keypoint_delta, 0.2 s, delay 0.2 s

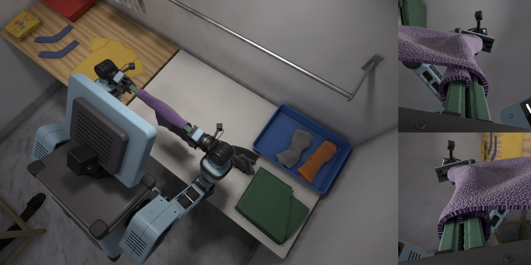R -112 835 350, -76 10 64, 18 98 6, 3. L -278 836 485, 81 11 -58, -1 -98 -19, 3. Base. Camera 1267, -4 94 35, 100 5 0

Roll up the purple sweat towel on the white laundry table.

R470519476505515504502506499 L468519474505515507501506503 B500500500
